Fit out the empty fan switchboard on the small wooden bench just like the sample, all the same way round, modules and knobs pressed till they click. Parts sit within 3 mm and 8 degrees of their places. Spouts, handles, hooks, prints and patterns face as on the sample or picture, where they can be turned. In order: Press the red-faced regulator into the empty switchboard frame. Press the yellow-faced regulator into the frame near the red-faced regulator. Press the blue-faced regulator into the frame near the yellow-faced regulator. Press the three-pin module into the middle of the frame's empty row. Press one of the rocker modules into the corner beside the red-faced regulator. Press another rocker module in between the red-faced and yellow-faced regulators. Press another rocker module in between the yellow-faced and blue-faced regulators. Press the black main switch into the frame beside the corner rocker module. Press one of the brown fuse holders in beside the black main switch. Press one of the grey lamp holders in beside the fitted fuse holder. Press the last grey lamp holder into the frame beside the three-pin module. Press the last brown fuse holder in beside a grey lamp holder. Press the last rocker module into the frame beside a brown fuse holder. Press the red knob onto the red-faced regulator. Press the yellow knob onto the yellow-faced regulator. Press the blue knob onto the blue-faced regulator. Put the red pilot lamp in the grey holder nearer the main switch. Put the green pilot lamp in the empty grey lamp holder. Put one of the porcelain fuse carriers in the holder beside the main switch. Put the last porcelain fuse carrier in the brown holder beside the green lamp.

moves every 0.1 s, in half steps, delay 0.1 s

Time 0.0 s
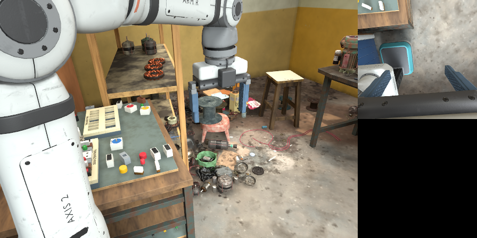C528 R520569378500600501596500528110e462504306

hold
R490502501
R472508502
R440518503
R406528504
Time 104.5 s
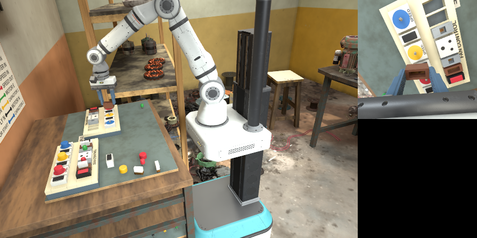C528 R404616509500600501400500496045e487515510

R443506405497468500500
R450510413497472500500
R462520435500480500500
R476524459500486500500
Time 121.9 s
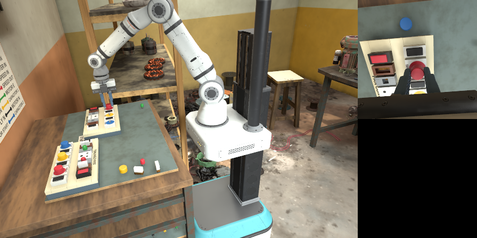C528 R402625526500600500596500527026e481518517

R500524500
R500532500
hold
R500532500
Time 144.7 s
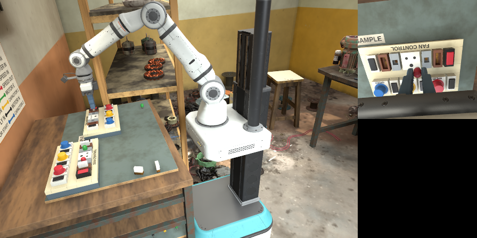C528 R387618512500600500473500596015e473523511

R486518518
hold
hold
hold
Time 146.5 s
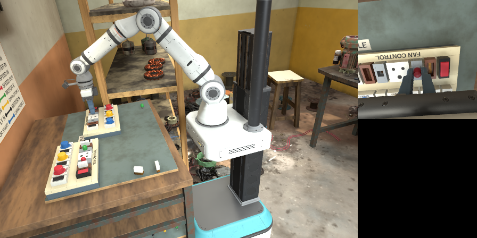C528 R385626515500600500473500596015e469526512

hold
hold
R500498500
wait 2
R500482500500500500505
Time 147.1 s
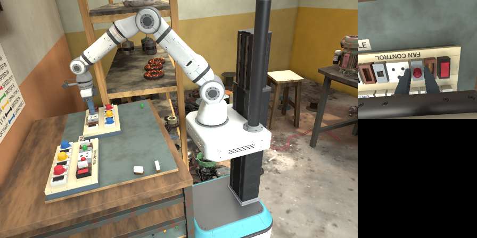C528 R385626514500600500473500596025e469526512

R504466502
R522462512
R544470525
R573482542
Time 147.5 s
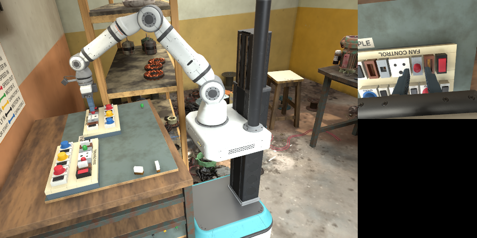C528 R388620516500600500473500596030e474522513

R598492554
R613498562
R617500566
R617506566
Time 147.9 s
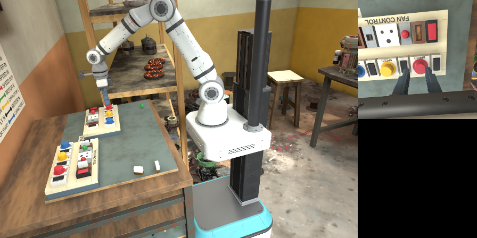C528 R408619528499600499473500596030e491513517

R616510565
R612520560
R602526556
R577526543
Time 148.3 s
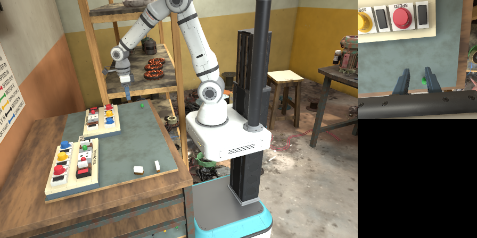C528 R431622541499600499473500596030e505508519

R547518528
R521510514
hold
hold
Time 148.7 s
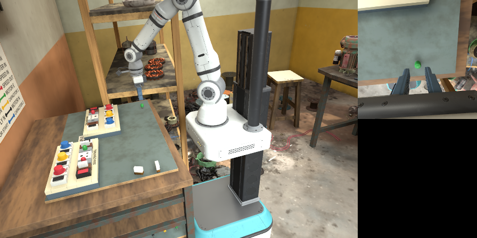C528 R440625546500600500473500596030e508508520

hold
R500512500
R500526500
R500538500
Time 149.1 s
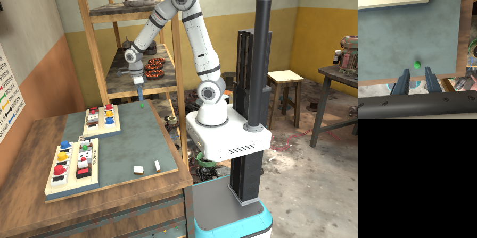C528 R440628546500600500473500596030e506508521

R500540500
R500536500
R500528500500500500480
R500516500
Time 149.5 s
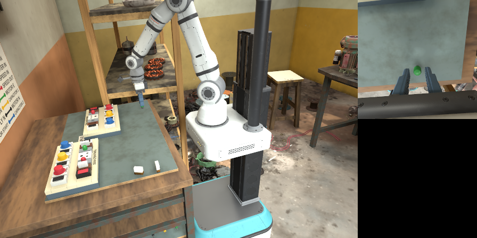C528 R440635546500600500473500596030e501510523

hold
hold
R500500500
hold
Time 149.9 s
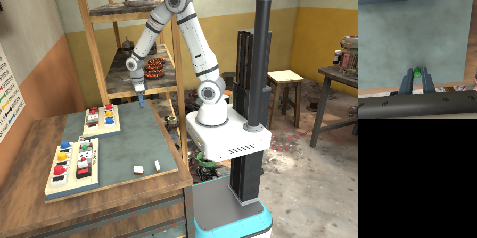C528 R440636546500600500473500596015e500510523

hold
R500500500500500500494
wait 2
R491484490
R478462476
R457432456
R438416441
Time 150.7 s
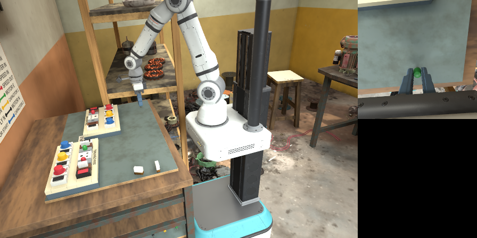C528 R437631543500600500473500596015e503509520

R425422427
R420444421
R419472420
R419492420
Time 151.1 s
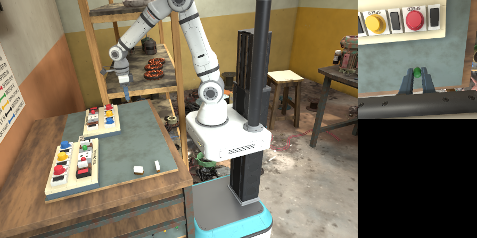C528 R422616528500600500473500596015e499510515

R417500418
R417500418
R419500420
R420502421
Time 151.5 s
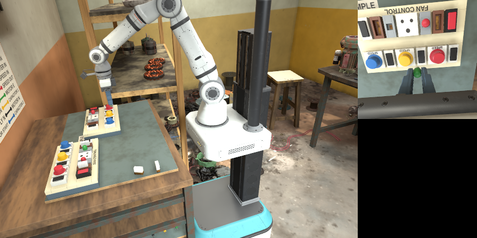C528 R405616510500600500473500596015e486515510

R430506429
R443512441
R465520464
R482524484
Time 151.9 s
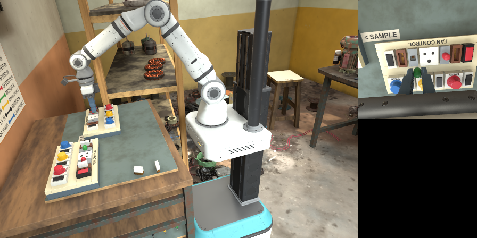C528 R392618496500600500473500596015e476521505

R495518494
hold
R501500501
hold
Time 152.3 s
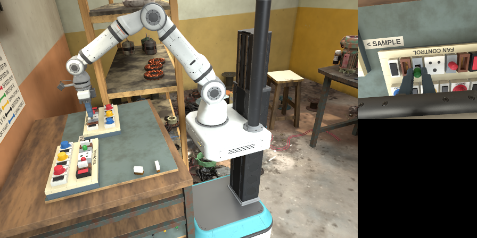C528 R390621495500600500473500596015e474522504

hold
hold
R500508500
R500516500
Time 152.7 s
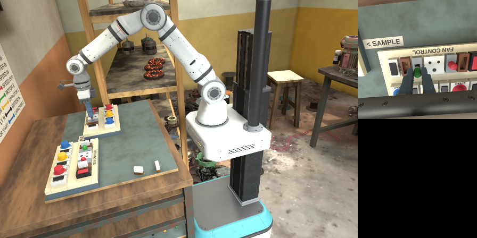C528 R390621495500600499473500596015e474522504

R500520500
R500520500
R500520500
R500522500
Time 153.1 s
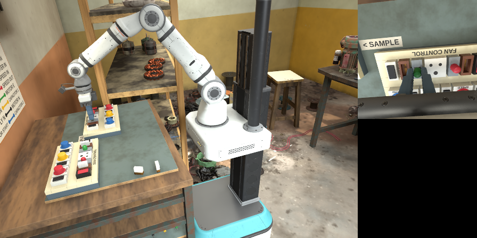C528 R390625495500600500473500596015e472523504

R500522500
R500522500
R500524500
hold
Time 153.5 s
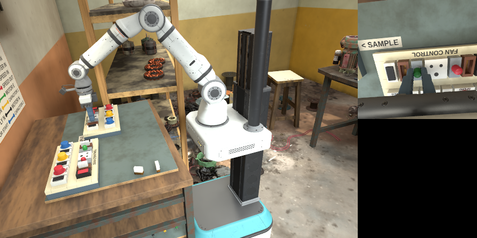C528 R390626495500600499473500596015e472524504

hold
R500514500
R500504500501502499510
R500502500
R500500500500500500500
R500498500
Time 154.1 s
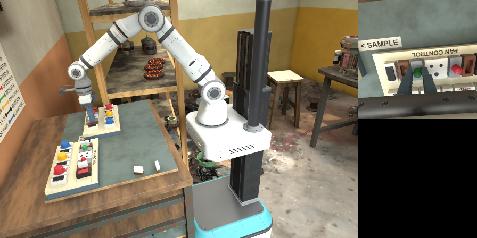C528 R390626495500600500474500597025e472524504

hold
hold
R500482500500500500520
R501466499
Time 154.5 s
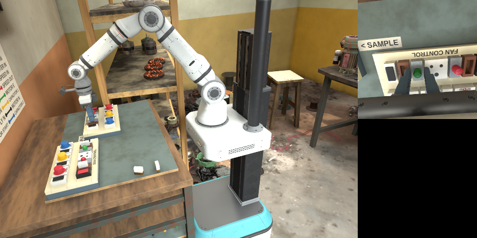C528 R390626495500600500474500596029e473523504

R507462493
R519470482
R542484459
R564492436
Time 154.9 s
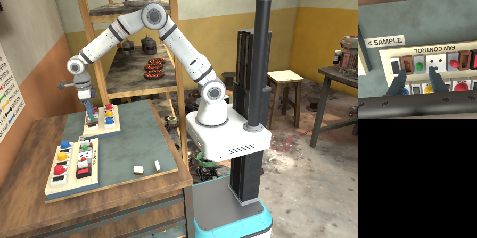C528 R393619493500600500474500596045e478520503

R582500417
R589500408
R593500407500502500500
R595498405
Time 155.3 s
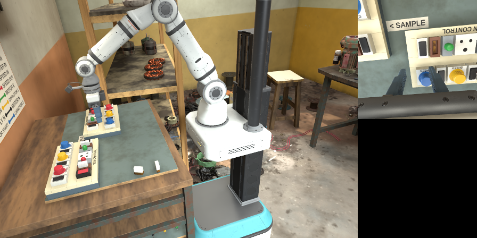C528 R410619476500600500474500597045e490514498

R595500405
R595500405
R594502404
R594504404
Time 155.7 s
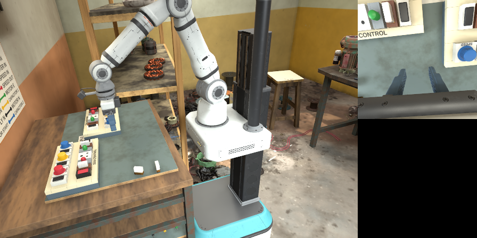C528 R430619456500600500475500597045e501511493

R594510404
R592514405
R592516405
R592516405
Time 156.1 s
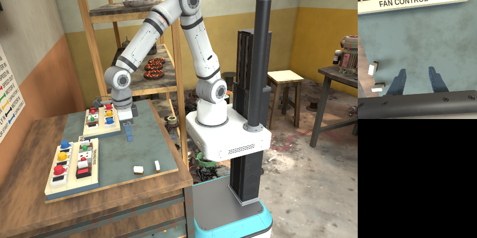C528 R450621436500600500475500597045e507510487

R589516408500502500500
R580516416
R561512436
R539508459
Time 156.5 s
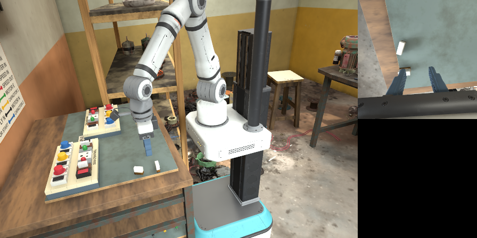C528 R468624419499600501476499597045e511511480

R517502480
hold
R500500500
hold
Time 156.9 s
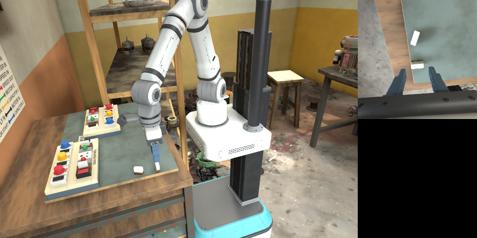C528 R471625415500600500476500597045e511512479

hold
hold
R500512500
R501526499
R501536499
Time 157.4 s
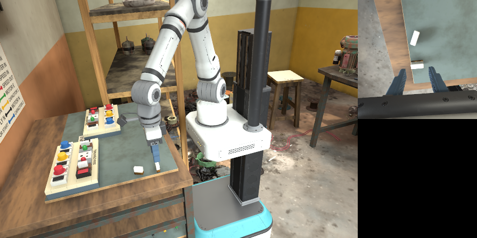C528 R471627415500600500476500597045e511512477

R500540500
R500534500
R501526501500500500478
R500514500
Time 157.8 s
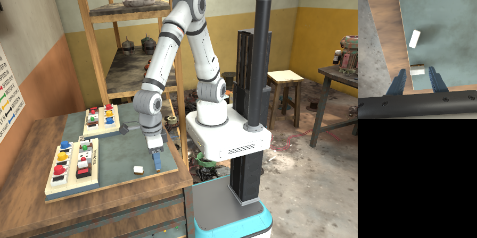C528 R471634415500600500476500597045e508514474

R500506500
R500502500
hold
hold
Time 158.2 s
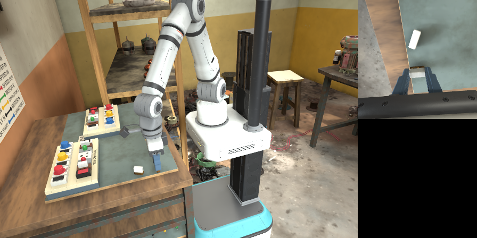C528 R471635415500600500476500597030e508514473

hold
R500500500500500500490
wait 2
R491484511500506500500
R479462525500512500500
R461432549500520500500
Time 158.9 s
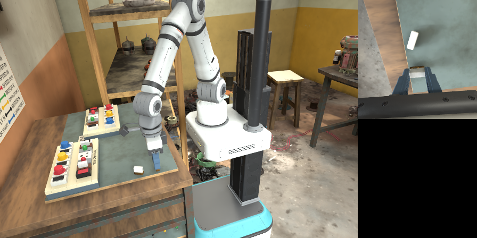C528 R470632417500600500479500598030e509513476

R446412568500528500500
R435416581500534500500
R430434586500536500500
R428464587503536500500
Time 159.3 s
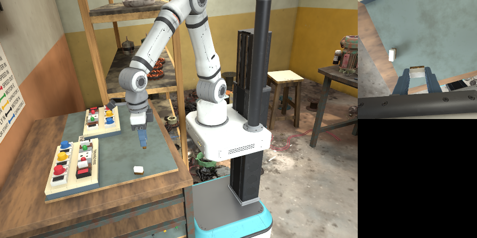C528 R457616433500600499502501600030e512508490

R428486590503536500500
R428498590501538501500
R428500590500538500500
R428500590501538501500
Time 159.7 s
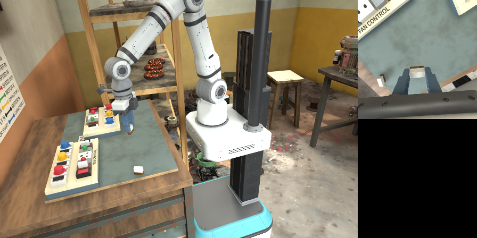C528 R442614451500600499528501596030e508508496

R427502589501536501500
R427500589501536501500
R428500590500538500500
R427502589503538500500
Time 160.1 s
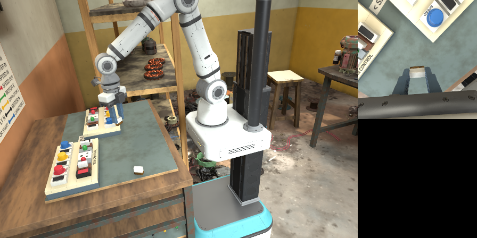C528 R426614469500600499552501585030e502509499

R427502589503538500500
R427502589501536501500
R428500590500536500500
R428500590501538501500
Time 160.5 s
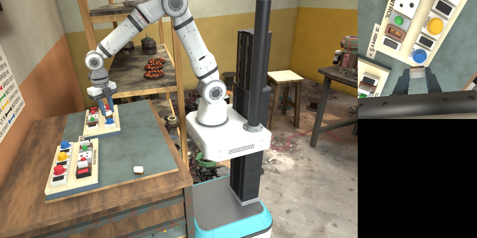C528 R411614488500600499573500569030e492512503

R427500589501538501500
R427500589501536501500
R428500587500536500500
R430502586500536500500
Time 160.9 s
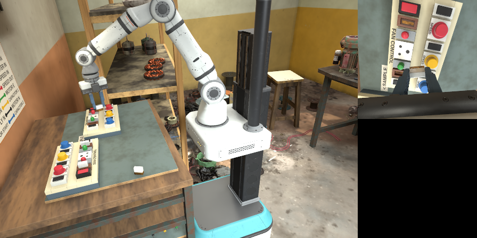C528 R396614506500600499588500547030e481518509

R434502582501534501500
R446510565501526501500
R464520544501518501500
R482528522501510501500
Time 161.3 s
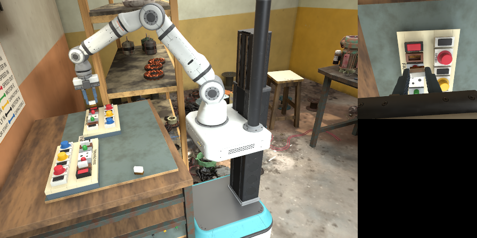C528 R384616520500600499596500528030e471524515

R494528508
R500520503
R500508500500500500500
hold
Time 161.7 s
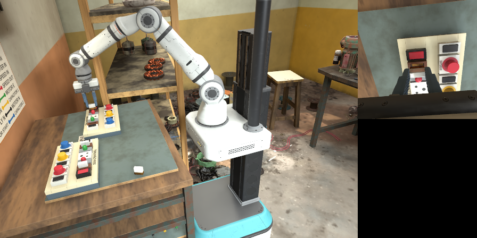C528 R383620521500600500596500526030e469526515

hold
hold
R500506500
R500514503
R500522503
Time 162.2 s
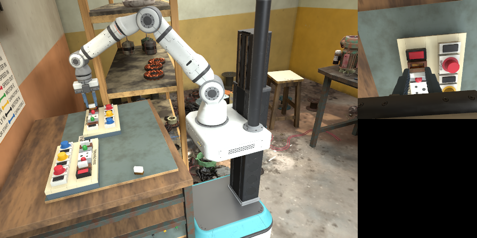C528 R383621521500600500596500526030e469526515

R501524501
R501522499
R500528500
R500534500
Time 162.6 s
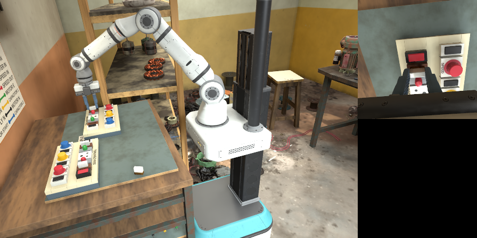C528 R383624521499600500596501526030e468527515

R500538500
hold
hold
hold
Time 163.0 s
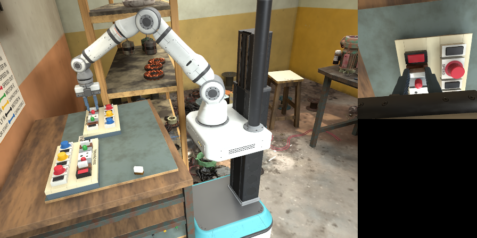C528 R383625521499600500596501526030e467527515

R500516500
R500504500500500497510
R500502500
hold
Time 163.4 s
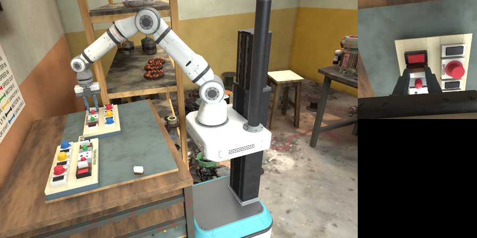C528 R383626521500600500596500526034e468527515

R500500500
hold
hold
hold
R500482500500500500505
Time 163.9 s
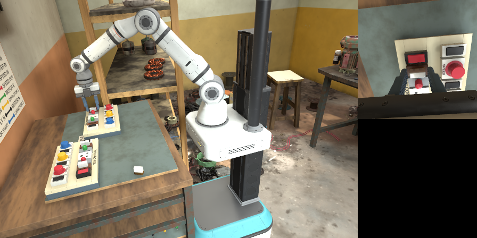C528 R383626521500600500596500526040e467527515

R501466499
R508464490
R515474478500502500500
R531486450500506500500
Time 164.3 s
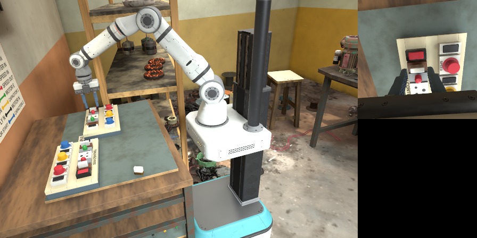C528 R384620520500600500596500526040e470525514

R549494423500510500500
R565500400500512500500
R572500389500512500500
R575500383500514500500
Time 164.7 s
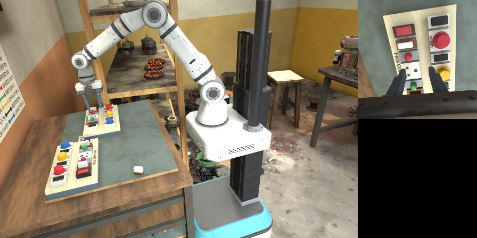C528 R395619504500600500598500519045e480518507

R575500383500514500500
R575500383500514500500
R576500385499512499500
R575500383499512499500
